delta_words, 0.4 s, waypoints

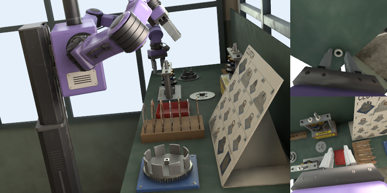R 85 216 1347, 53 84 -5, -9 0 -100, 34. L 14 497 1980, 0 100 0, -91 0 -42, 40. Base. Camera 1341, -4 30 95, 99 13 0

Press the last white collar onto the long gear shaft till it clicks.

R right 0 tipaway 0 L down 12 cw 1 B501500500
